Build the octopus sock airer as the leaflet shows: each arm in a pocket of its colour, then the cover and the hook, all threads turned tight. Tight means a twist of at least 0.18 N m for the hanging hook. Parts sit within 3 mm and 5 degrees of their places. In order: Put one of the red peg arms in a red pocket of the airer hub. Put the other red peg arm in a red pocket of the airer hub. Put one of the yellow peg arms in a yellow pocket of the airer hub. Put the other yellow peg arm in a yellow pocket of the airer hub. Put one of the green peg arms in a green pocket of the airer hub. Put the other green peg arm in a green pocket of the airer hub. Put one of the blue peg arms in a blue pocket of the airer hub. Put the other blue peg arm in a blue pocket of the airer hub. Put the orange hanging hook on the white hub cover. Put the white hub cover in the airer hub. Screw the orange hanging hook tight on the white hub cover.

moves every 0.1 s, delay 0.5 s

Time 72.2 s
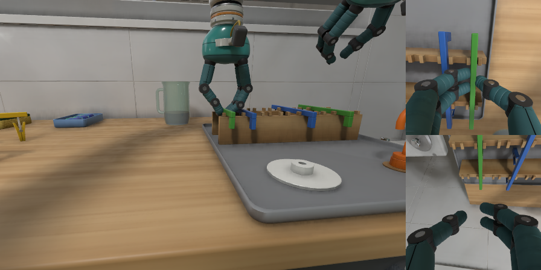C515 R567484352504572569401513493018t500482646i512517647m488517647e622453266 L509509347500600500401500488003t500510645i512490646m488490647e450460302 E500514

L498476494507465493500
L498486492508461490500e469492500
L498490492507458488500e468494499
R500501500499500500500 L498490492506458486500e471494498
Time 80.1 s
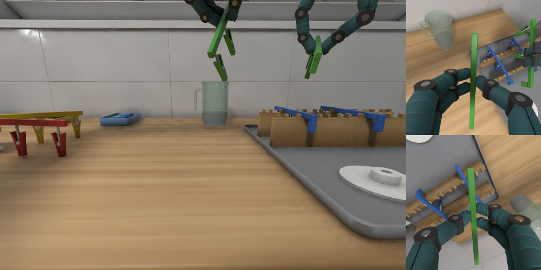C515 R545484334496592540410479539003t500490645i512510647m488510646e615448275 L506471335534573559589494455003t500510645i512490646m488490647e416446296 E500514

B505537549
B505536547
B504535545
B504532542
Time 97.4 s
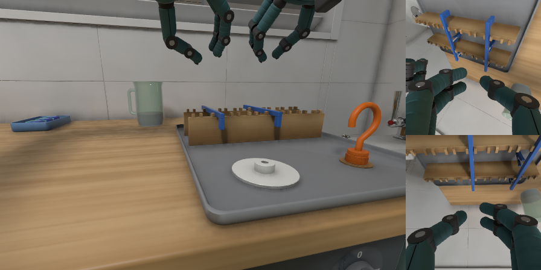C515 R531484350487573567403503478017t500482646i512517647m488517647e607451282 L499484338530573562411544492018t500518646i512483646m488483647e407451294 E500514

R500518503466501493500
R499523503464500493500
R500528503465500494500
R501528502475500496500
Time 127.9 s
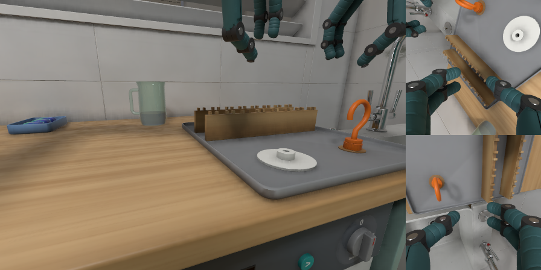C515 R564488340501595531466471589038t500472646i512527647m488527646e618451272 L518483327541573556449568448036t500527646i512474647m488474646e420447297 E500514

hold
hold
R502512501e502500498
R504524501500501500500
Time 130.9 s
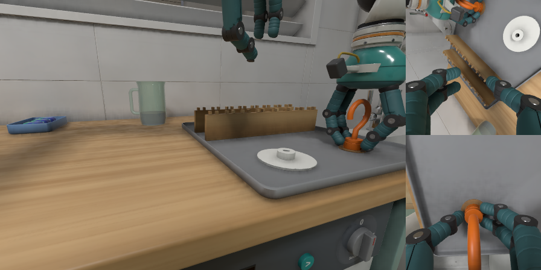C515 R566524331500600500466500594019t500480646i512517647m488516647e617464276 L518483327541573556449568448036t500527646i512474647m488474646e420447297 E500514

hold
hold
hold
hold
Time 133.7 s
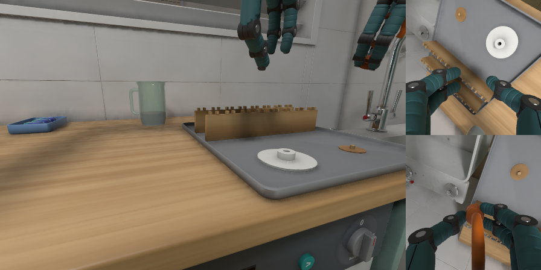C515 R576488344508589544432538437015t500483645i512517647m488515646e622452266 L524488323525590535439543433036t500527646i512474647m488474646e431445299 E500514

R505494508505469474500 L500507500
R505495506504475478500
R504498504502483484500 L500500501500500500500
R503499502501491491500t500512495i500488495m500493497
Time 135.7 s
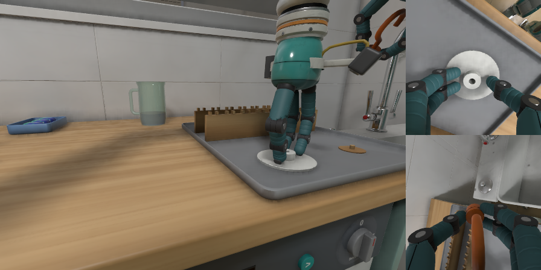C515 R582483351512573568548555432016t500483646i512517647m488516646e627451258 L530522319500600500433500425036t500527646i512474647m488474646e457462300 E500514

Lt500494500i500505500m500504500
Lt500494500i500505500m500504500
Lt500494500i500505500m500504500
Lt500500499i500500499m500505500
Lt500495498i500504498m500503499
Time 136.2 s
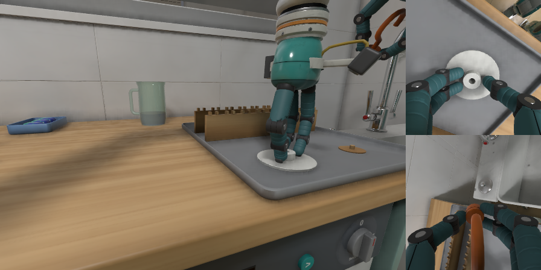C515 R582483351512573568548555432016t500483646i512517647m488516646e627451258 L530522319500600500433500425026t500521646i512479647m488478646e457462300 E500514

Lt500490496i500508497m500506498
Lt500489496
hold
Lm500506498
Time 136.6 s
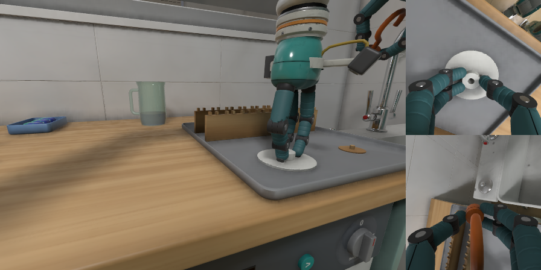C515 R582483351512573568548555432016t500483646i512517647m488516646e627451258 L530522319500600500433500425018t500516646i512482647m488481647e457462300 E500514

hold
hold
hold
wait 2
L500499500
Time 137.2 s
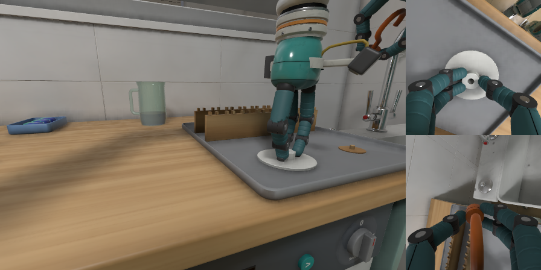C515 R582483351512573568548555432016t500483646i512517647m488516646e627451258 L530522319500600500433500425016t500515645i512483646m488482647e457462300 E500514

L500490500
L500478500
L500464500
R499500499 L499455501501500500500
R491499496498499501500 L493451504503495499500e493470496
R481499492495499503500 L484454508507488497500
R467499486492499504500 L471463515512479493500
R456499481489498505500 L461476521516471490500
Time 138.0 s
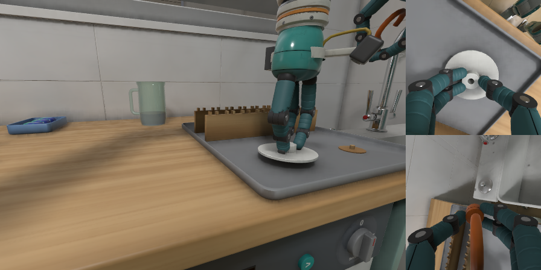C515 R582483351512573568548555432016t500483646i512517647m488516646e627451258 L530517319500600500433500425016t500515645i512483646m488482647e457460300 E500514

R449499479488498506500 L456483523517467486500
R448499478488498507500t500510496 L455487523516467483500t500490496m500508497
R450499479488498507500t500509497i500491497m500495498e478494525 L456489523515468481500i500508498e440498490
R455499480488498506500t500510496m500494498 L456489523514469479500t500488495i500509497m500509496e443500486
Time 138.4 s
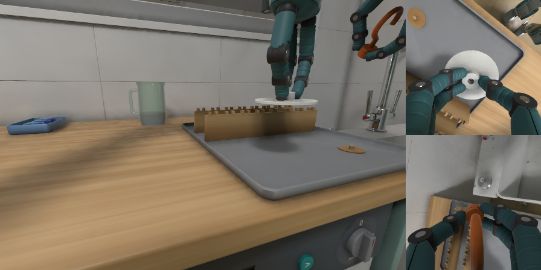C515 R578483349510575565548554431016t500483646i512517647m488516646e625451260 L526498321502600506440506420016t500515645i512483646m488482647e453448299 E500514

R466499485491499504500t500509497m500495498 L458490522513472477500i500510497e446506484
R477499490494499503500 L462490521512476477500t500489495i500508497m500508497e453509483
R489500495 L471494515508482482500t500491497i500507498m500506498
R497499499 L482493510506488488500
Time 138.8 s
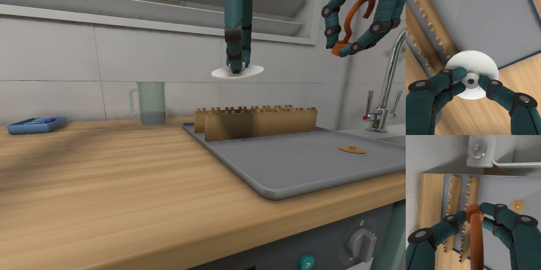C515 R557483340501585552545546424016t500483646i512517647m488516646e618450271 L509489331513594533485535407016t500515645i512483646m488482646e429444298 E500514

L491500505502494494500
R501500501500500501500
L500500500500500500500
hold
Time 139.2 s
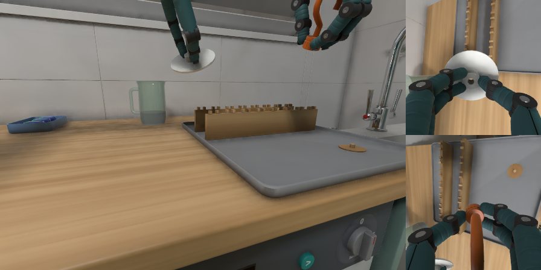C515 R542482333495592540544538419016t500483646i512517647m488516646e610447279 L491484341522578558536549420015t500515645i512483646m488482646e405446291 E500514

B500500501
B500502507
B500507518
B500512531
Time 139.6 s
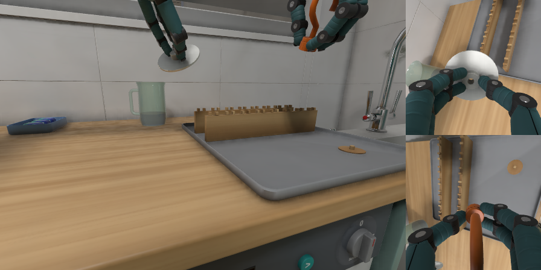C515 R541482333494592539544538419017t500483646i512517647m488516646e610448279 L485483344524573564550547428016t500515646i512483647m488482646e399448288 E500514

B499516542
B499519553
B499522562
B498525569
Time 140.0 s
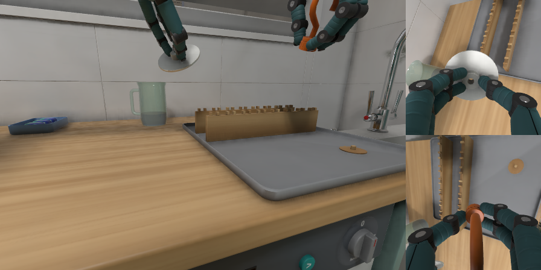C515 R541482333493592539544538419017t500483646i512517647m488516646e610448279 L486483344524573564550548428016t500515646i512483647m488482646e399448288 E500514

B498527573
B498528576
B498528576
R501500499 B498527574
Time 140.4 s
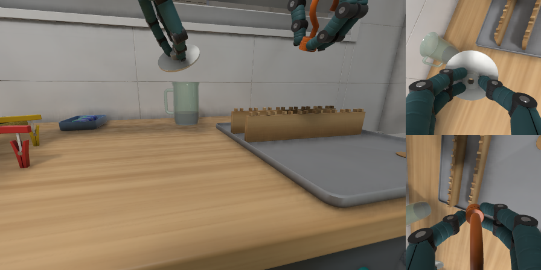C515 R541482333493592539544538418017t500483646i512517647m488516646e610448279 L486483344524573564550548428016t500515646i512483647m488482646e399448288 E500514

B498525570
B498523564
B499520556
B499516544
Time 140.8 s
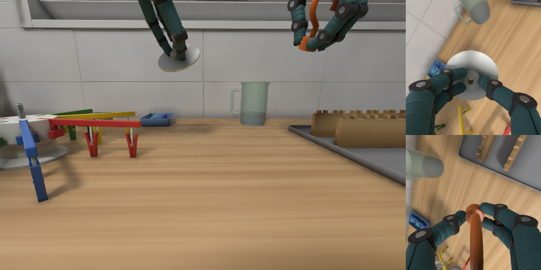C515 R541482333494592539544538418017t500483646i512517647m488516646e610448279 L486483344524573564550548428016t500515646i512483647m488482646e399448288 E500514

B500512534
B500507521
B500503509
hold
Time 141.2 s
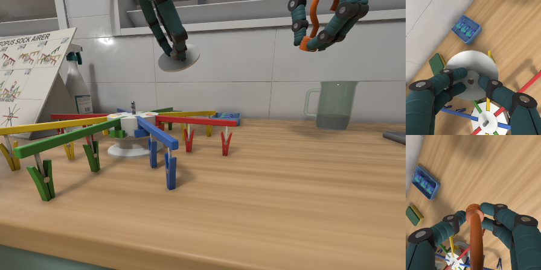C515 R541482333494592539544538418017t500483646i512517647m488516646e610448279 L486483344524573564550547428016t500515646i512483647m488482646e399448288 E500514

hold
hold
hold
L498500497493500503500
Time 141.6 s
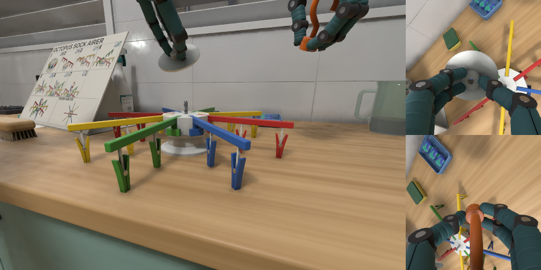C515 R541482333494592539544538418017t500483646i512517647m488516646e610448279 L486483344525572564550547428016t500515646i512483647m488482646e400448288 E500514

L497501493485500506500
L495502489476499509500
L493504486468499512500
L493508484465500513500t500490496m500507498
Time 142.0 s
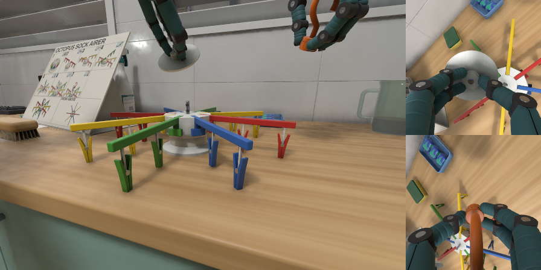C515 R541482333493592539544538418017t500483646i512517647m488516646e610448279 L486483344524573564550548428016t500515646i512483647m488482646e399448288 E500514

L494513485466500513500i500508498
L496518489476500509500t500489495i500509497m500508497
L498520494488500505500t500488495
L498514498496500502500m500509497
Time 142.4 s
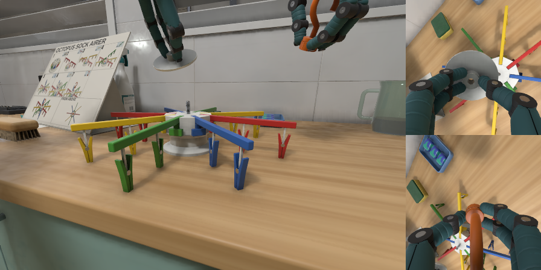C515 R541482333494592539544538418017t500483646i512517647m488516646e610448279 L484484341517586548547535419016t500515646i512483647m488482646e404445290 E500514

L499504500499500501500
hold
hold
L500500500
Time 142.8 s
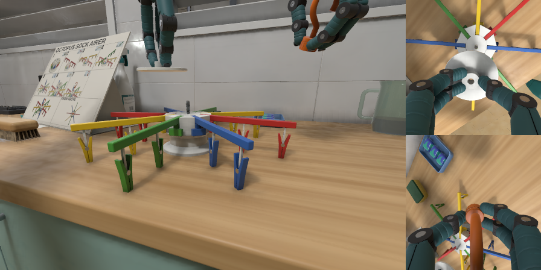C515 R541483333494592539544538418017t500483646i512517647m488516646e610448279 L481489334502600504544503410015t500515645i512483647m488482646e416446295 E500514

hold
L504502502
L512504506
L519507509
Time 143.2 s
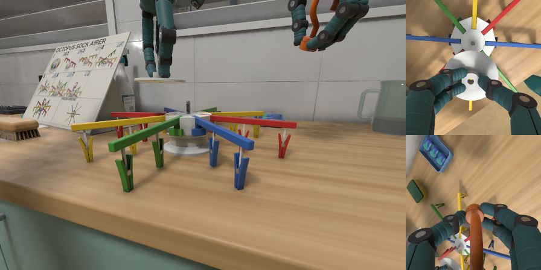C515 R541482333494592539544538419017t500483646i512517647m488516646e610448279 L481492333500600500544500410015t500515645i512483647m488482646e417448296 E500514

L523509511e524502506
L520512510500500499500e520503505
L514514506
L507515503
L502512501
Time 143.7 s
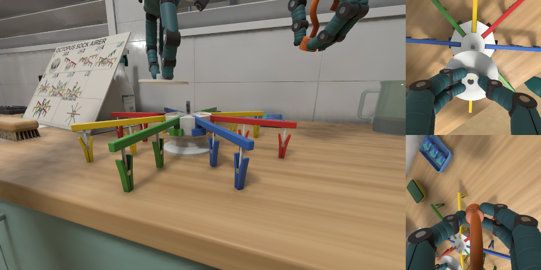C515 R541482333494592539544538418017t500483646i512517647m488516646e610448279 L483493334500600500544500410015t500515645i512483647m488482646e420448297 E500514

L500508500
L500504500
hold
hold
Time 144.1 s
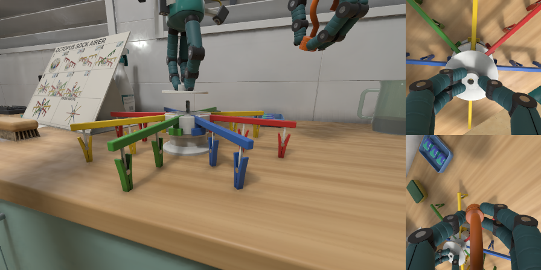C515 R541482333494592539544538418017t500483646i512517647m488516646e610448279 L491498338500600500544500410015t500515645i512483647m488482646e428450299 E500514

L500505500
L500510500
L500513500
L500512500
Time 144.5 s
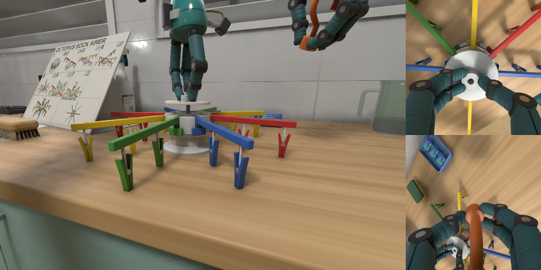C515 R541482333493592539544538419017t500483646i512517647m488516646e610448279 L492502338501600500544500410015t500515645i512483647m488482646e428452300 E500514

hold
L500503500
Lt500488495i500510496m500510497
hold
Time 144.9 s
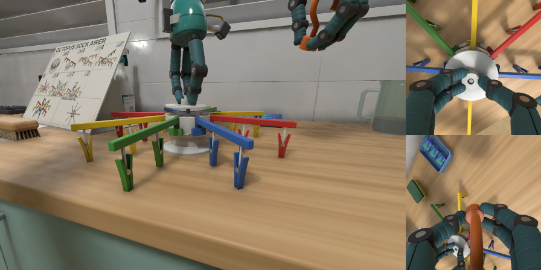C515 R541482333493592539544538419017t500483646i512517647m488516646e610448279 L492504338500600500544500410015t500515645i512483647m488482646e428453300 E500514

L500500500500500500500
hold
hold
hold
Lt500490496i500509497m500508497
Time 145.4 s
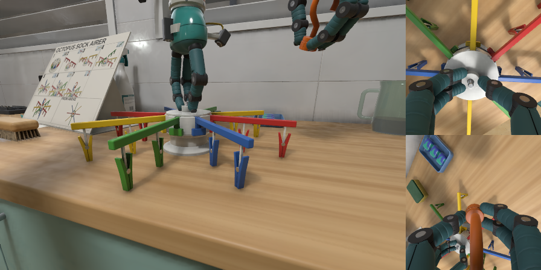C515 R541482333494592539544538419017t500483646i512517647m488516646e610448279 L492507338501600500544500410015t500515645i512484646m488482646e427454300 E500514

Rm500496499 Lt500496498i500504499m500503499
Lt500501500i500499500m500499500
Rt500508497 Lt500502500i500498500m500498500
Ri500492497 Lt500503500i500497500m500497500
Lt500504500i500496500m500496500
Lt500511500i500491500m500491500
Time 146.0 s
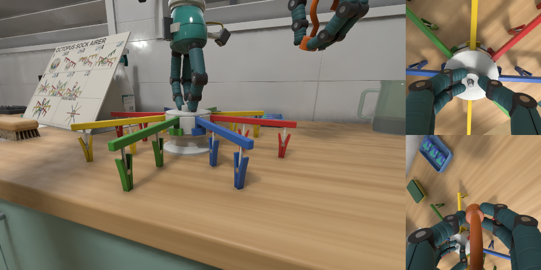C515 R541482333494592539544538419017t500483646i512517647m488516646e610448279 L492506338501600500544500410015t500515645i512484646m488482646e427454300 E500514

Lt500512500i500493500m500493500
Lt500511500m500497500
Lt500507500
Lt500500501
Lt500496500i500502500m500501500
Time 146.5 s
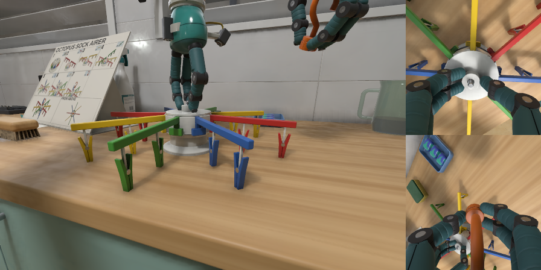C515 R541482333493592539544538419017t500483646i512517647m488516646e610448279 L492506338501600500544500410022t500518645i512480646m488479646e427454300 E500514

Lt500491498i500505499m500504499
R492501501498500500500 L499494500t500488496i500509498m500508498
R481503501496500499500 L496487499501500498500t500500501i500498500m500500501
R466505502493500499500 L481488493504500491500i500496501
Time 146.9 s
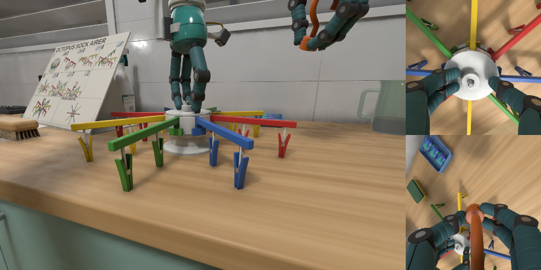C515 R541482333493592539544538419017t500483646i512517647m488516646e610448279 L492507338501600500544500410040t500531645i512474646m488473646e427454300 E500514

R453507503491500498500 L464495485507500483500t500506502
R444508504489500498500 L451502479510501477500
R440509504488500498500e440498528 L446505476512501474500m500499500e403515445
R441509504488500498500e437497522 L449513476512501474500
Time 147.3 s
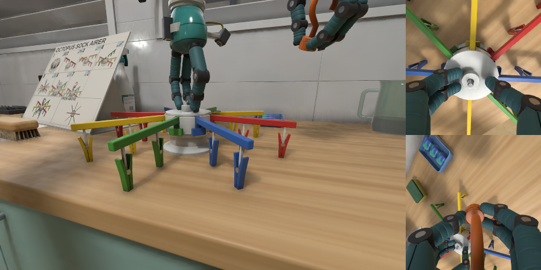C515 R540482333493592538544537418017t500483646i512517647m488516646e609448280 L492506338501600500544500410029t500523644i512478645m488477645e427454300 E500514

R441508503488500498500 L457520478511501475500
R444512503488500498500 L468522484509500480500
R447516504489500499500 L479518491506500486500
R463518503493500499500 L490511496503500492500
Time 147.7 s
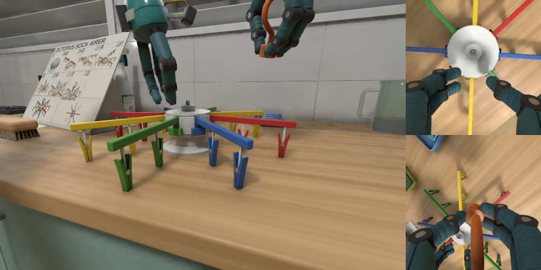C515 R521485334496596526544525414017t500483646i512517647m488516646e591448292 L479503333522597511543500410035t500527646i512475646m488475647e401457291 E500514

R481519502497500500500
R494514502t500509497i500491497
hold
R500501500500500500500 L500501500500500500500
